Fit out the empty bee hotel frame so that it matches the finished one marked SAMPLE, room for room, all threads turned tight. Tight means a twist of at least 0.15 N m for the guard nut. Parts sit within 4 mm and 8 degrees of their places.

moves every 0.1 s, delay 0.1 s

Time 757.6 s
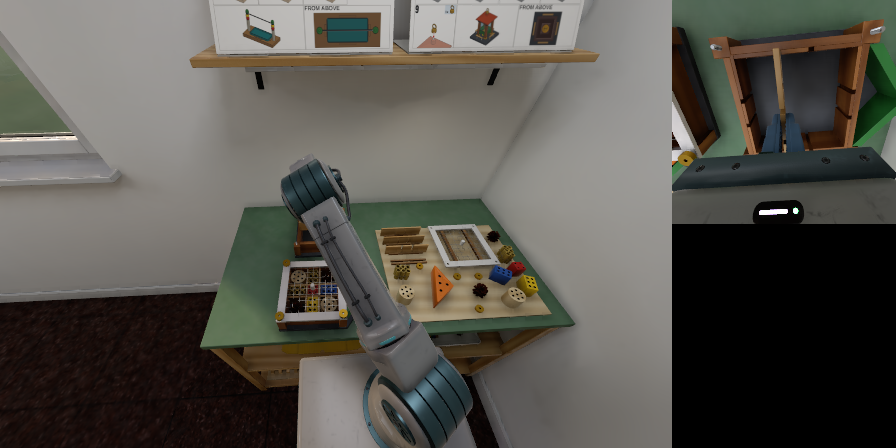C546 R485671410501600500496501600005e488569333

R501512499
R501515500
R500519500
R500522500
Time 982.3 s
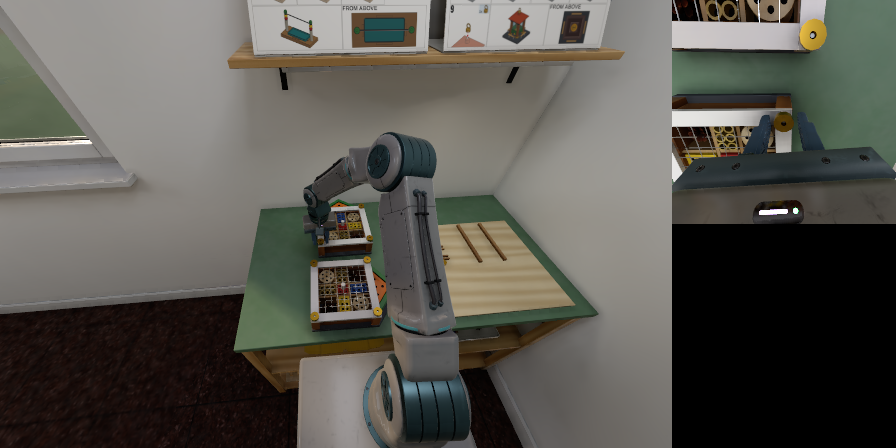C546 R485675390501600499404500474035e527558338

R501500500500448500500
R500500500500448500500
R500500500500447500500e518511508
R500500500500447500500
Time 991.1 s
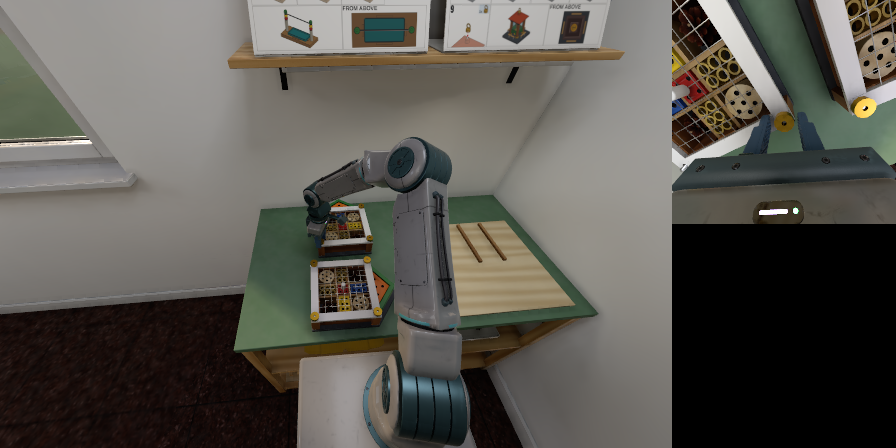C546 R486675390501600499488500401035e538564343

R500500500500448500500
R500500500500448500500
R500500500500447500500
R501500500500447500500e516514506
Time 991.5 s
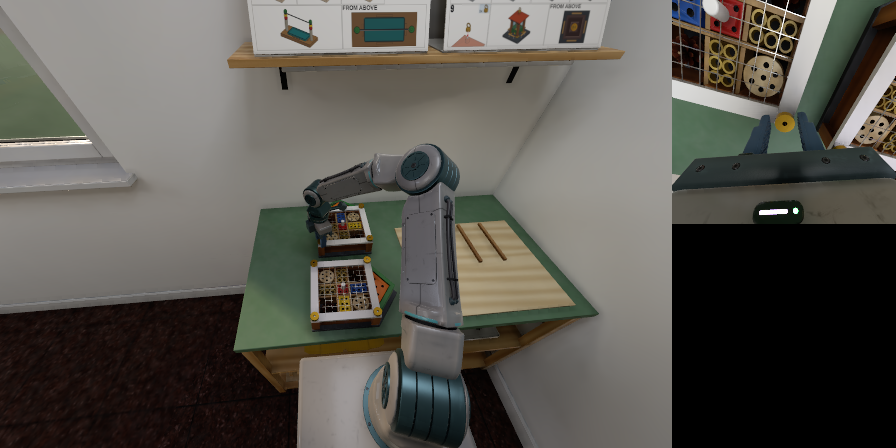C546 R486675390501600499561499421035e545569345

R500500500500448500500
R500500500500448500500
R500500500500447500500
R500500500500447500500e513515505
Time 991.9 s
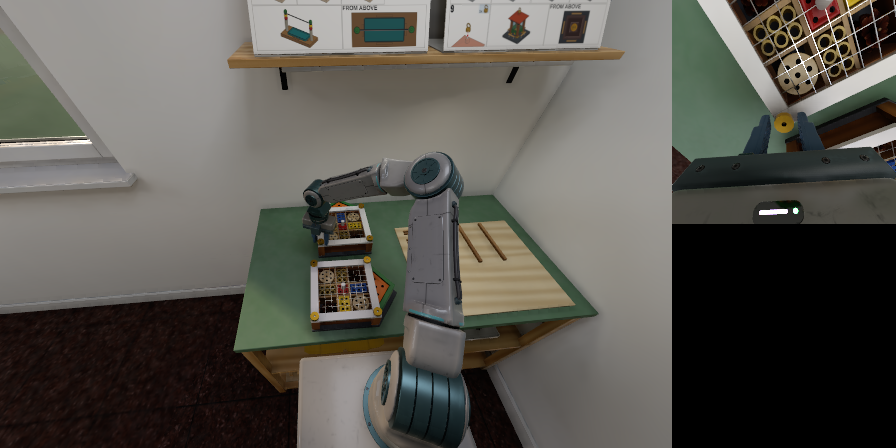C546 R486675390501600499599499488035e551575348

R501500500500448500500
R501500500500451500500
R500500500500469500500
R500500500500489500500
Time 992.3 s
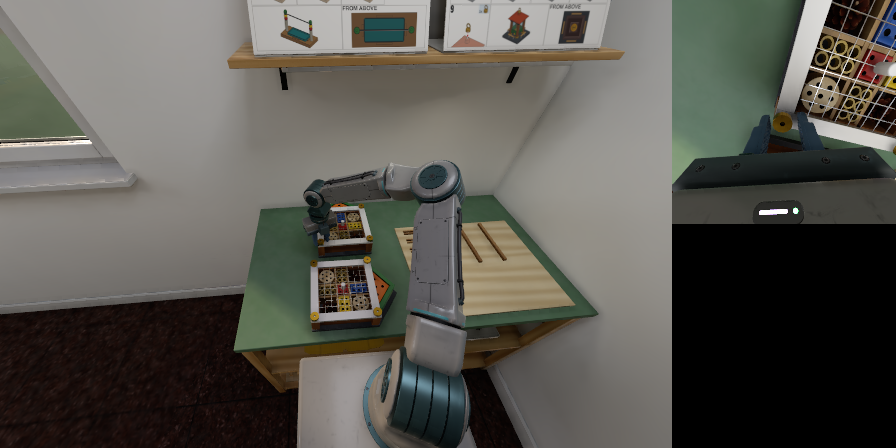C546 R486675390501600500586500551035e554580349

hold
hold
R500500499500500500478
hold
hold
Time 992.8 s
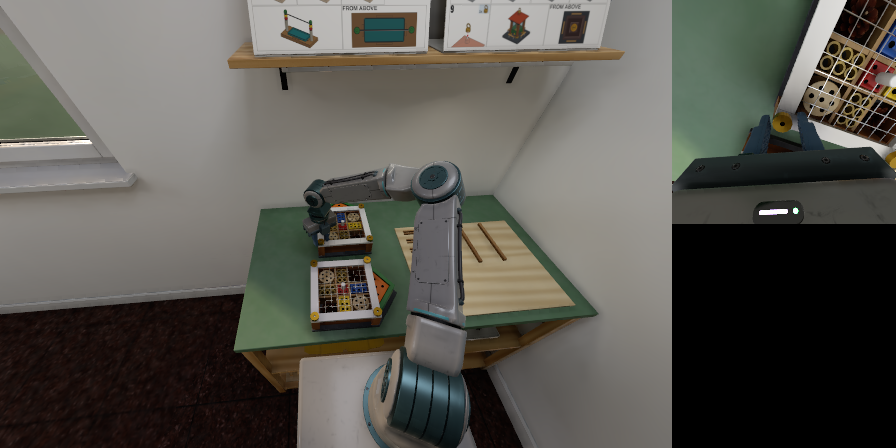C546 R485675390501600499586500552025e554580349

R501500501
R501500501500512500500
R501500501500534500500e496494498
R500500501500550500500
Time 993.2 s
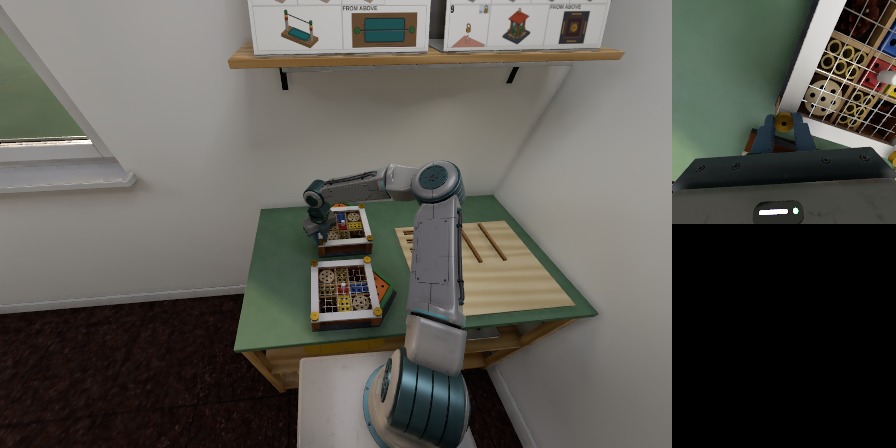C546 R485675390501600499591500540023e553578349

R500500501500554500500
R500500501500555500500
R500500501500555500500e489487495
R500500501500555500500
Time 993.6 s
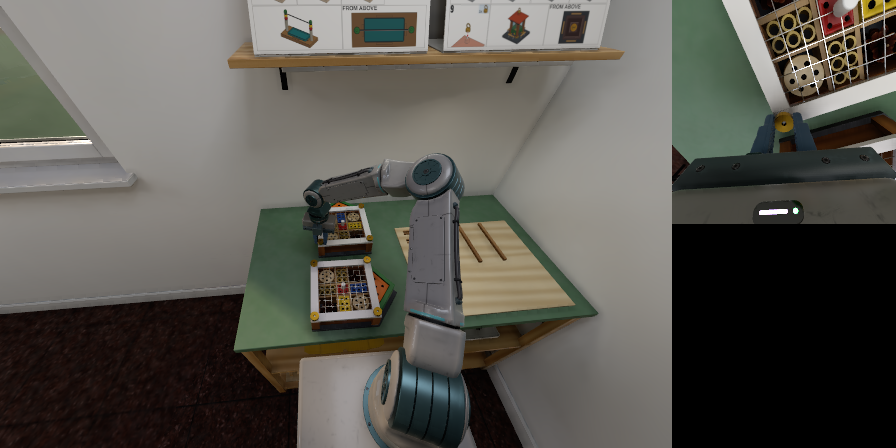C546 R485675390500600499593499463023e549572347

R500500501500555500500
R500500501500555500500
R500500501500554500500e486488495
R500500501500554499500
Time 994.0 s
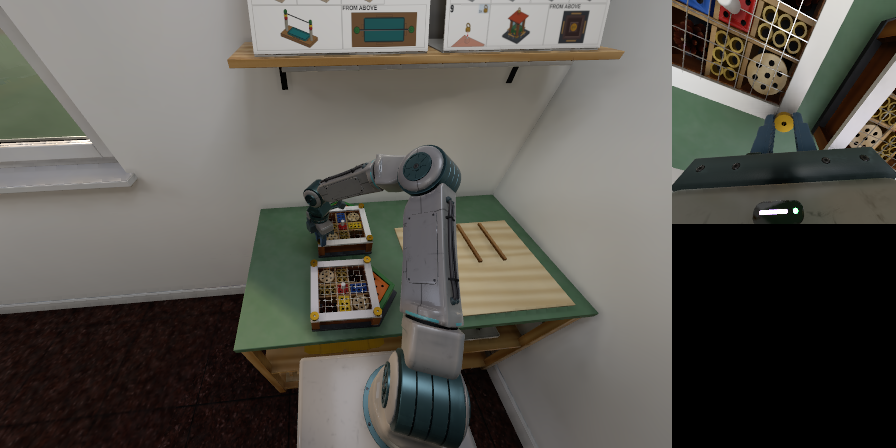C546 R486675390500600499537499407023e543567344

R500500501500555499500
R500500501500555500500
R499500501500555500500e484490494
R499500501500555500500
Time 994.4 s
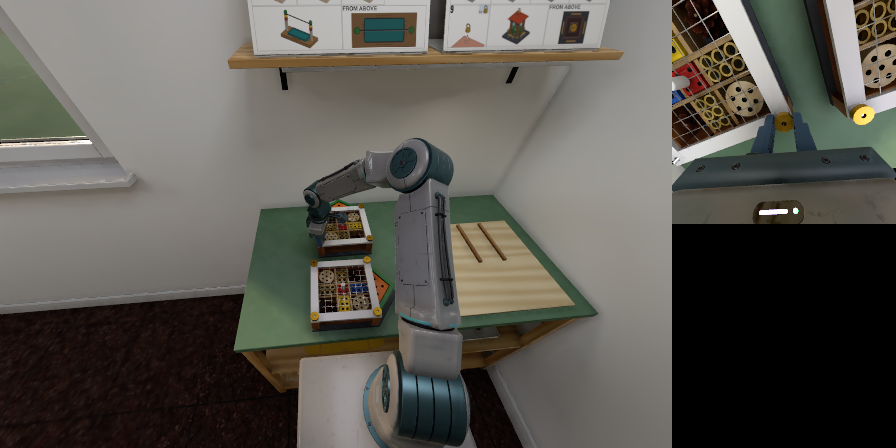C546 R486675390500600499458499409023e535562342

R499500501500555500500
R499500501500554500500
R499500501500554500500
R499501501500555500500e482494493
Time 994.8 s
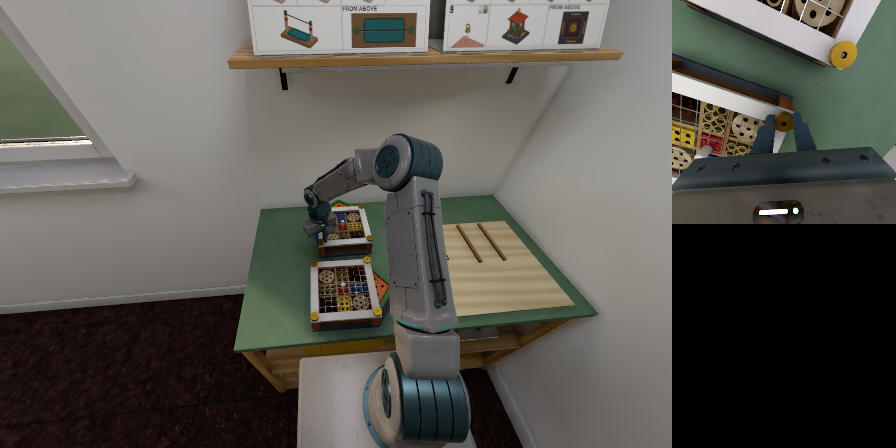C546 R486675390500600499406500467023e527558339

R499501501500555499500
R499501501500555500500
R499501501500555500500
R499501501500555500500
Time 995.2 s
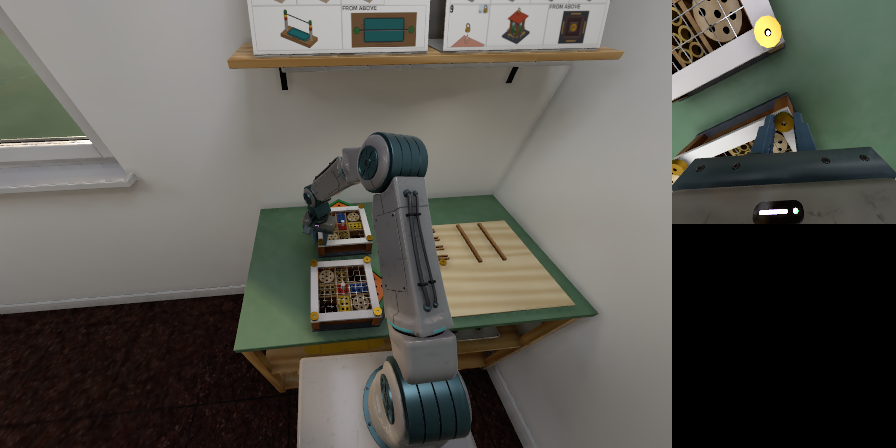C546 R486675390500600499411501546023e519555335

R499501501500554500500e483497494
R500501501500554500500
R500501501500555499500
R499501500500555499500
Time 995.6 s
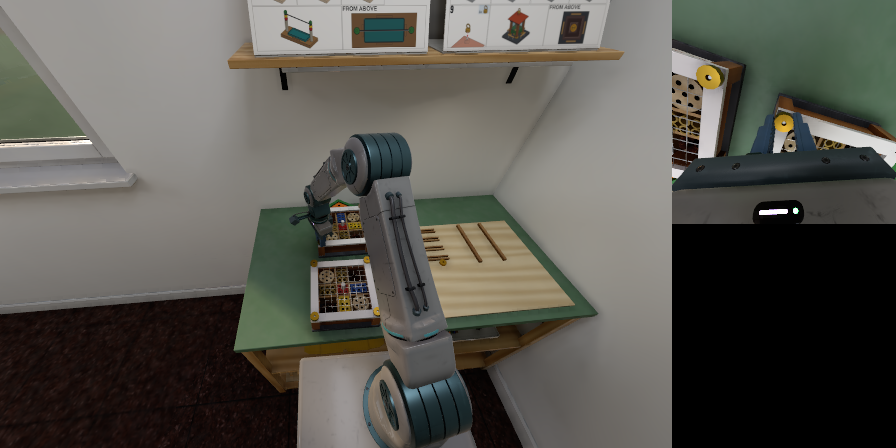C546 R486675390500600499462501593023e514555333

R499501500500554500500
R499501500500554500500e484501494
R499501500500555500500
R499501500500555500500
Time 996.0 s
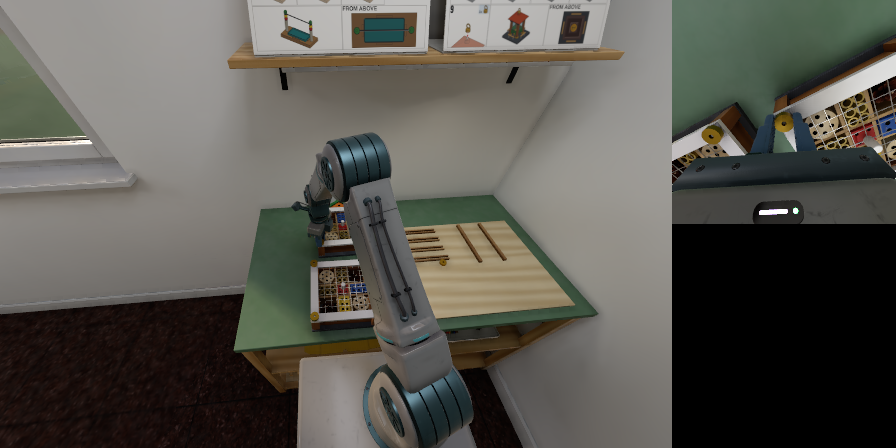C546 R486675390500600499550500586023e504554330

R500502499499554500500e470505490
R500502499499549500500e462508487
R499502499500540499500e462511486
R499502499500529499500e470511489
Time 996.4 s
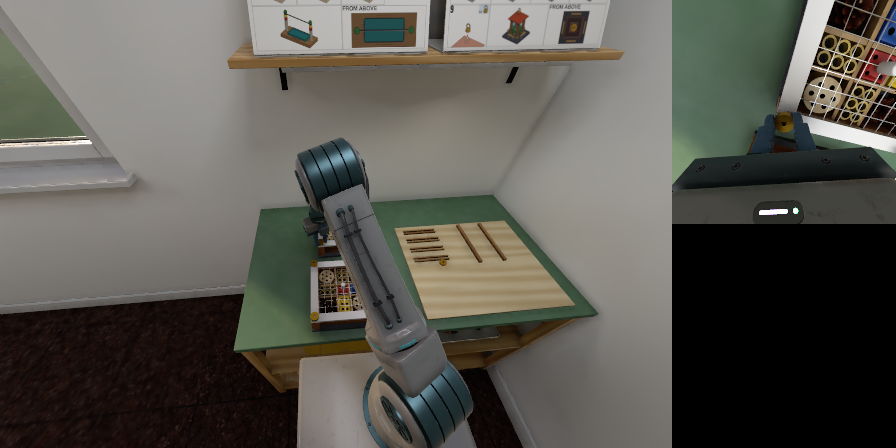C546 R486675390500600499594500535023e494556326

R499502499499520500500e476511492
R499502499499513500500e481509494
hold
R499502499500502500500
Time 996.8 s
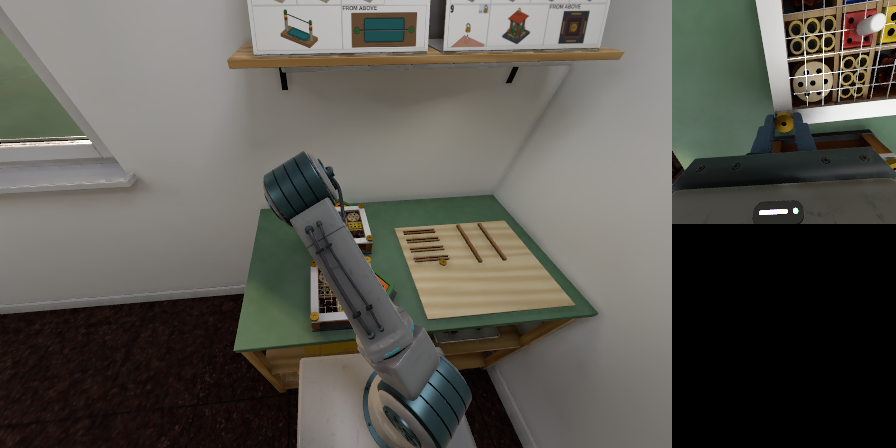C546 R486675390501600499600499503023e483560322

hold
R499502499500501500500
R499502499500501500511
hold
hold
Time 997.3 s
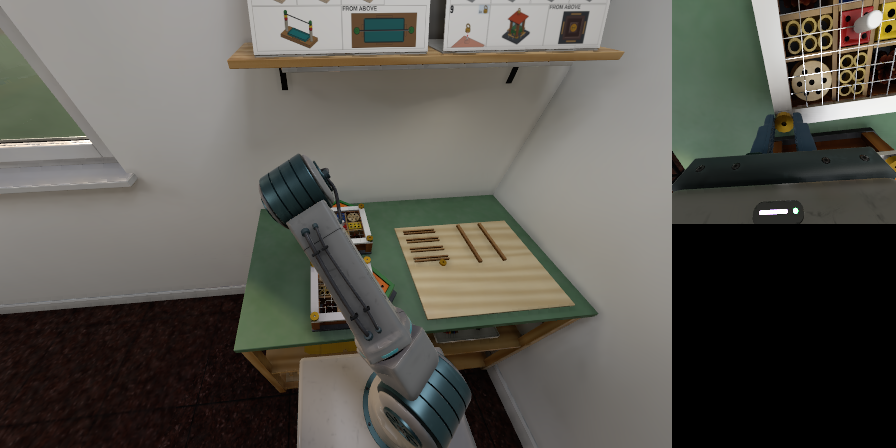C546 R486675390501600500600499502034e483560322

hold
R500499500500496500500
R500497500500490500500e496501498
R500494500500481500500
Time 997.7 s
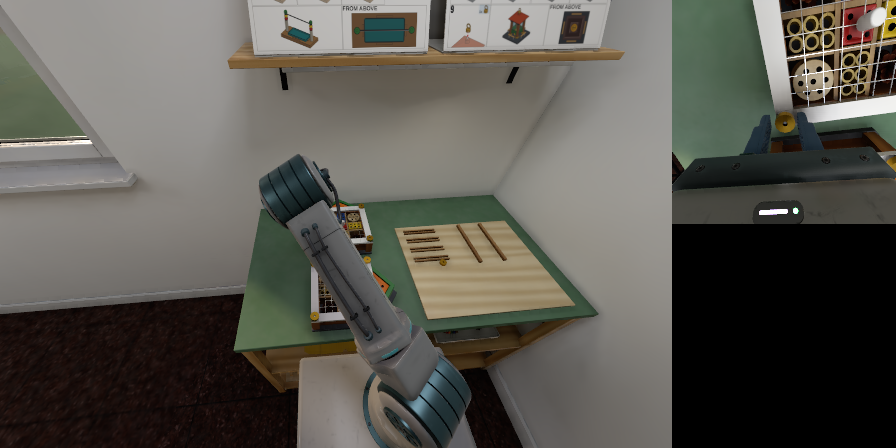C546 R485675390501600500600499506034e483560321

R500492499500471500500
R509489499500465500500
R522487498500462500500
R537488497500461500500
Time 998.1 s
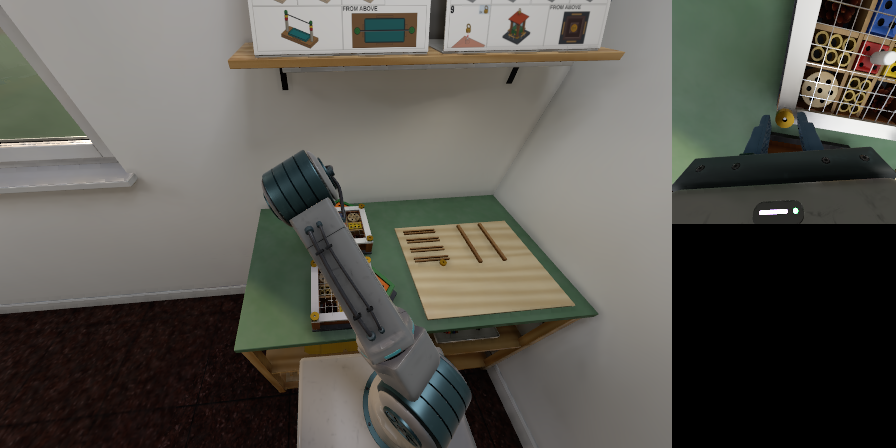C546 R488671389501600500588499548034e489555321

R550493496500461500500
R558498495500461500500
R561500494500460500500
R561501494500460500500
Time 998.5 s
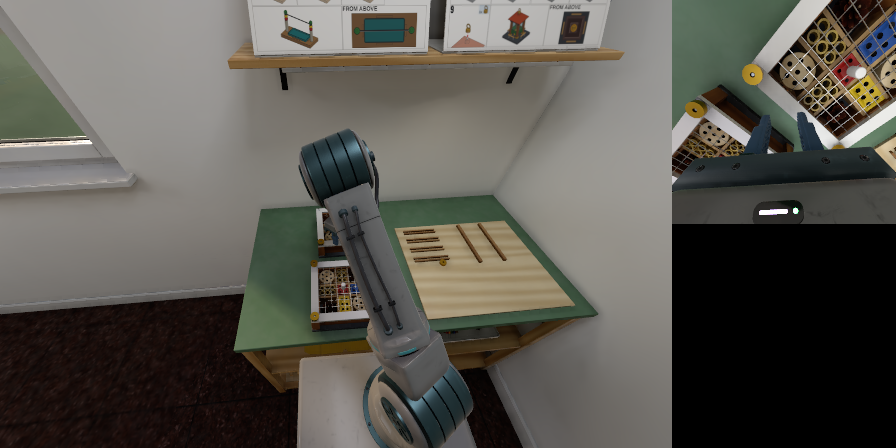C546 R506669388501600500553500585034e501550323

R560503494500460500500
R560504494500461500500
R560505494500461500500
R560505495500460500500
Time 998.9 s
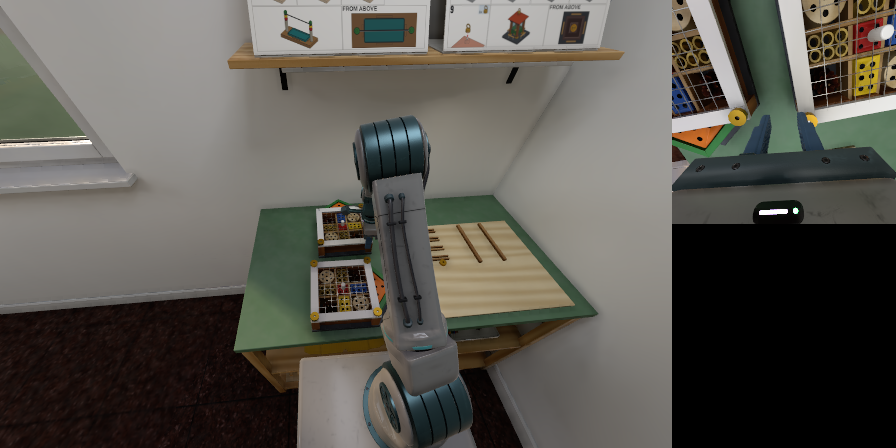C546 R535670384500600500490500599034e526546326

R560506494500460500500
R560507494500461500500
R560507494501461499500
R560508494501461499500
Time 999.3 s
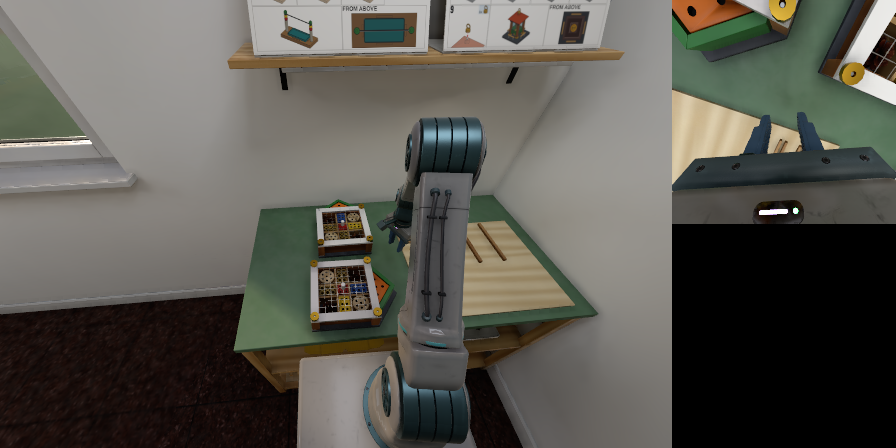C546 R561673381500600500436500577034e546547327

R560510494500461500500
R559511495500462500500
R556512495500463499500
R549513495500469499500
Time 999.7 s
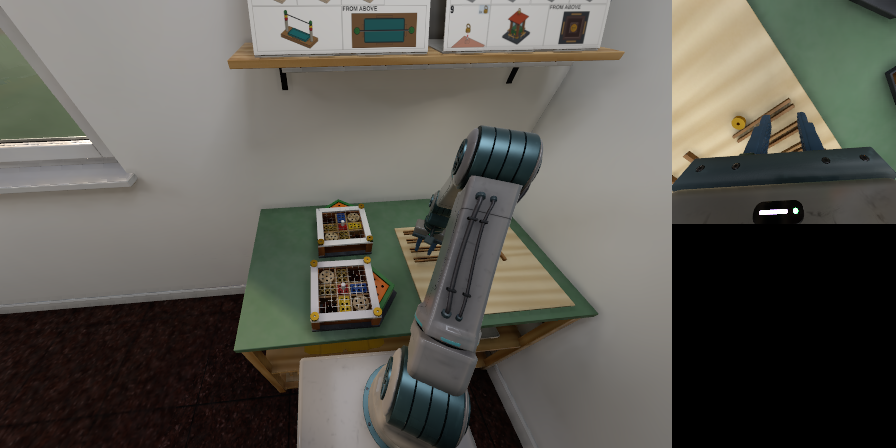C546 R586677379499600500405499530034e566552325

R541514495500478499500
R530513497500487500500
R519512498500494500500
R510509500
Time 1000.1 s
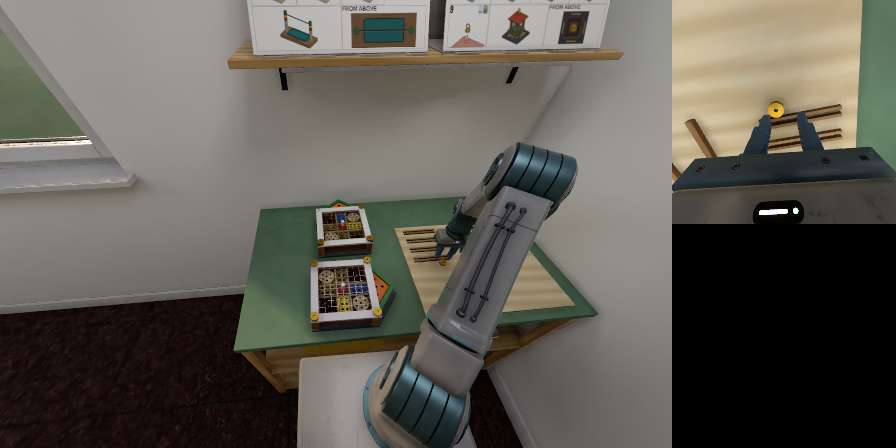C546 R601683377500600500400500502034e575557325

R503505500
hold
hold
hold
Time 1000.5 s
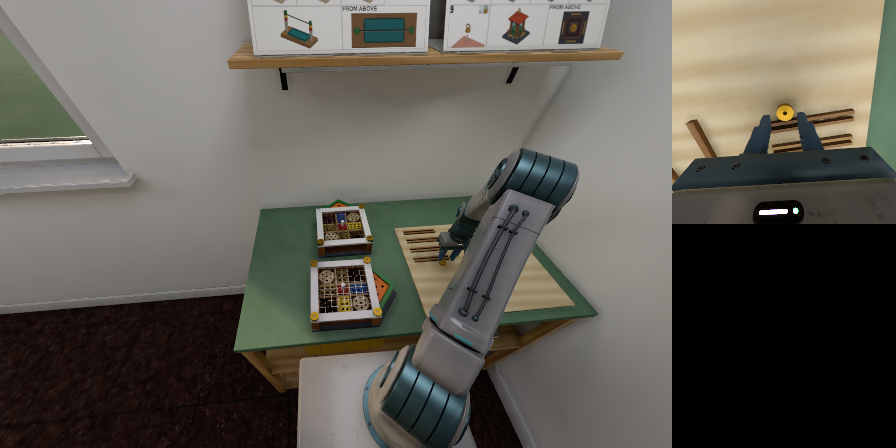C546 R604685377500600500400500500034e577559326

hold
hold
hold
R499500500
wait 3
R500508499
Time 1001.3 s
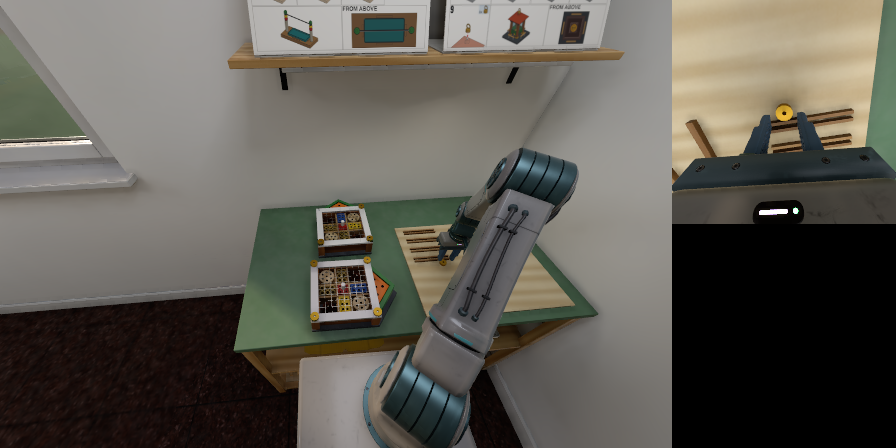C546 R603685377500600500400500501034e577559326

R500515499500501500500
R499517499
R499515500
R500509500
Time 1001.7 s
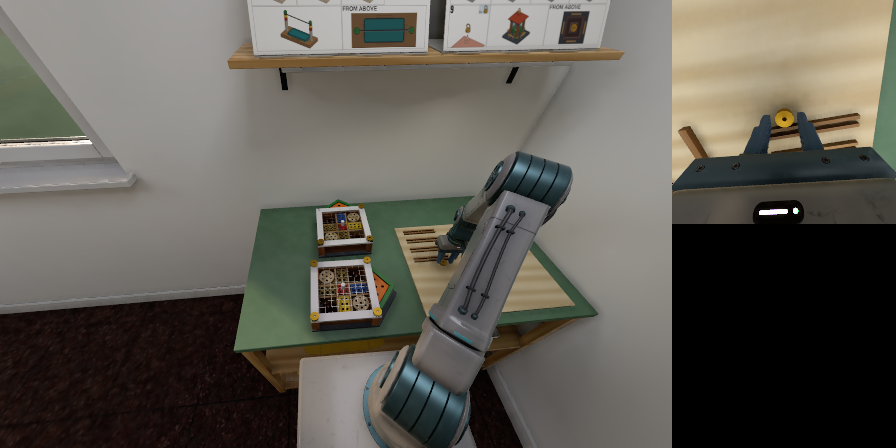C546 R603691376500600500400500502034e578563328

hold
hold
hold
R500500500500500500479
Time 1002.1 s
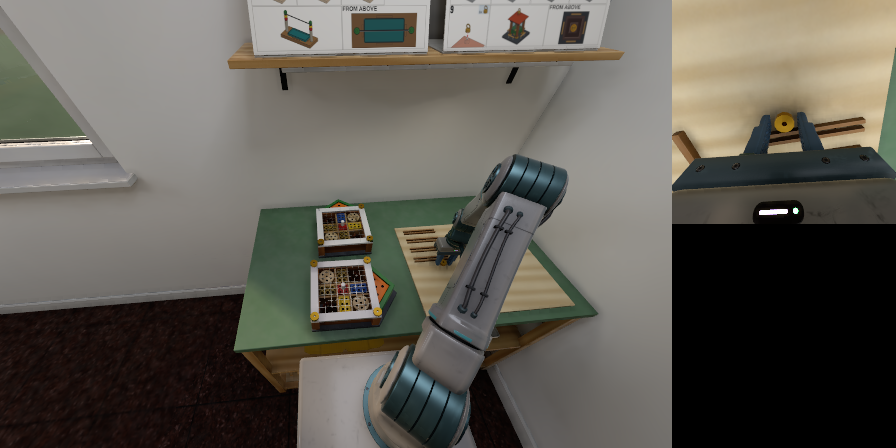C546 R603692376500600500400500501034e579564328

hold
hold
hold
R500494500
R499485500
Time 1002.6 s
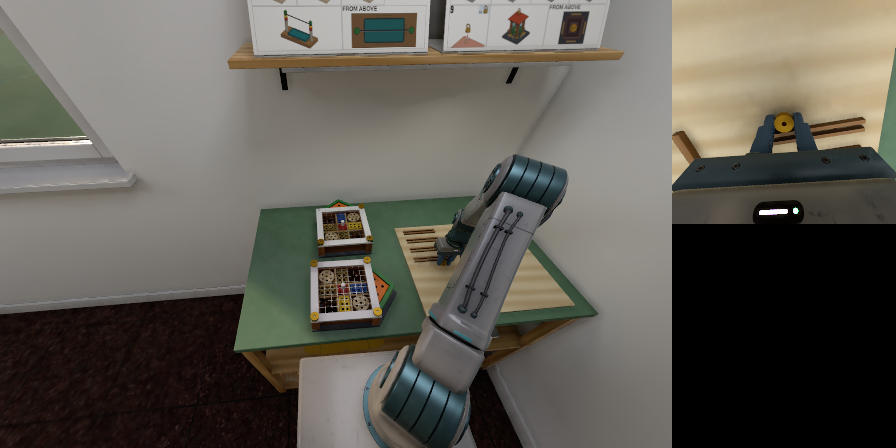C546 R603692376500600500400500501025e579564328

R491478504500493500500
R475476511500481500500
R461477519500470499500
R452479523500462499500
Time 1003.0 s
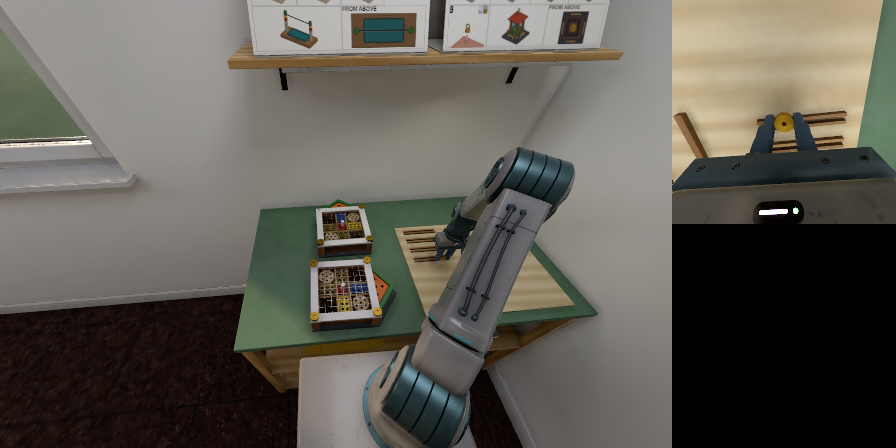C546 R596683380500600500401500483024e573557326

R448482525500459500500
R447484526500458500500
R446486526500458500500
R445486526500458500500
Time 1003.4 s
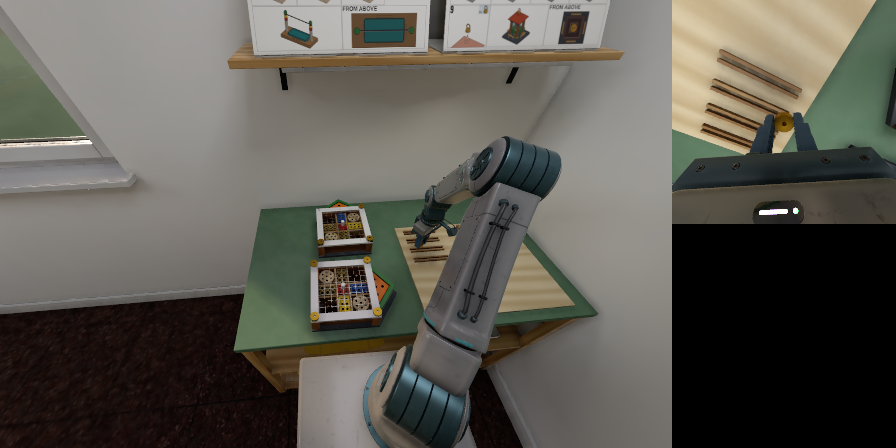C546 R577676389500600500424500435024e568555327

R446487526500457500500
R446487526500457500500
R446487526500458500500
R446488526501458500500
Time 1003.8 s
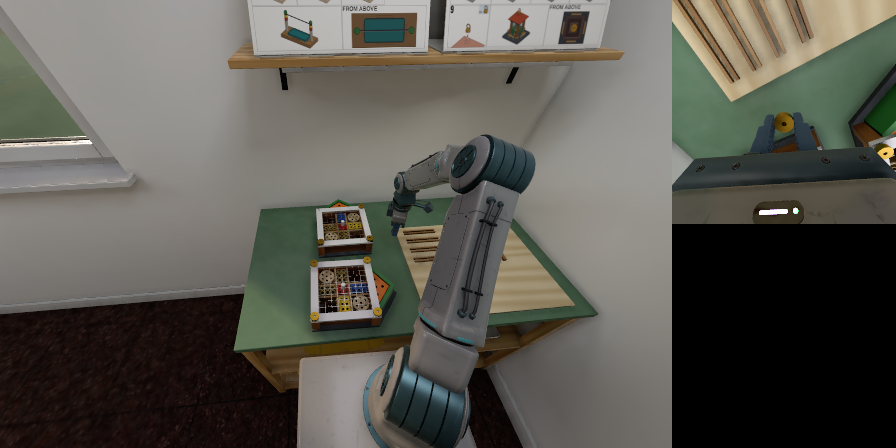C546 R554671401500600500478500402024e562557332

R446489526501457500500
R446489526500457500500
R445490526500457500500
R445491526501457500500
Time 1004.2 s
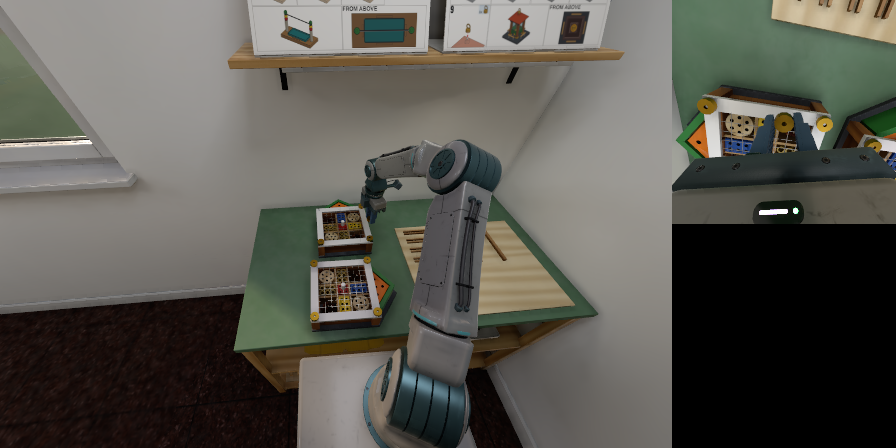C546 R531666412500600500541500409024e555563340

R446491526501457500500
R446492527501457500500
R446494526500457500500
R448496525500458500500
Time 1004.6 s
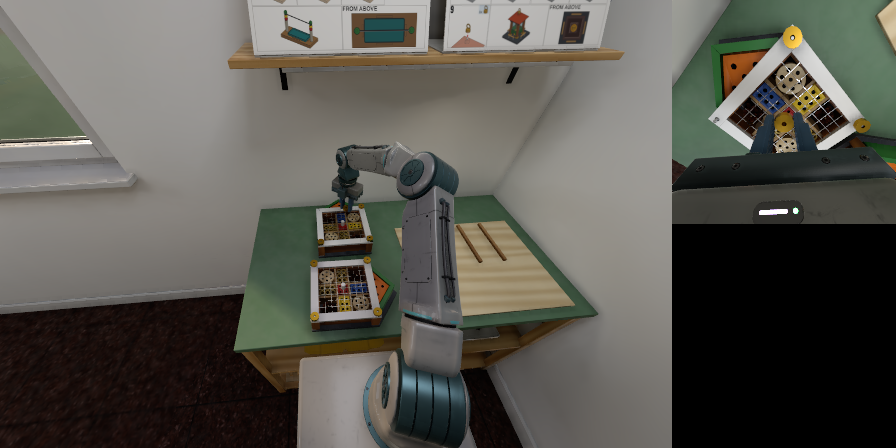C546 R504662426500600500591500459024e539579351

R453498523501465500500
R460501520501474500500
R470504515501484500500
R481507510
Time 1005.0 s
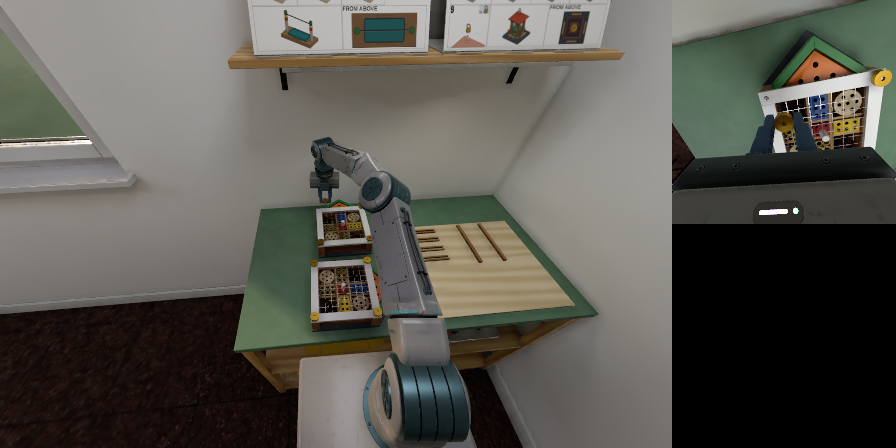C546 R485661435500600499600500505024e521595356

R491506505
R497503502
hold
hold
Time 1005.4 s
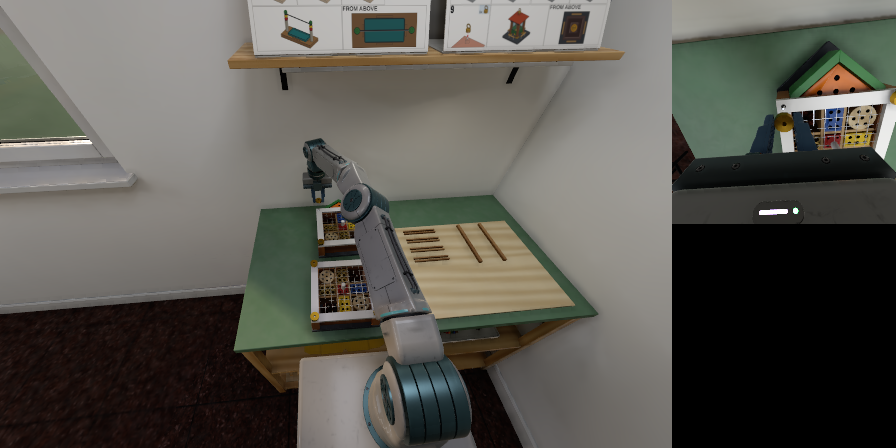C546 R482663437500600500600500508024e517599356

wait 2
R500509500
R499518500499500500500
R499521500
R499517500
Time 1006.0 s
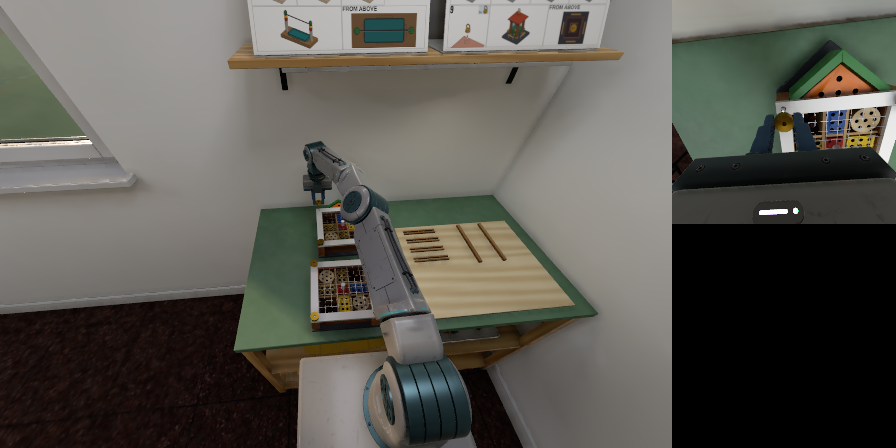C546 R481668437500600499600500508024e516602356

R501512499
R501509500
R500505500
hold
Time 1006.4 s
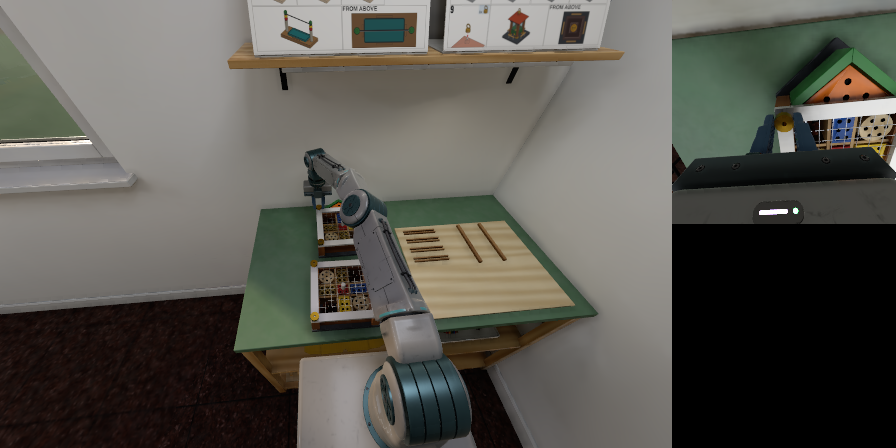C546 R481673437500600499600500508024e516604357

hold
hold
R500502500
R500505500500503499500
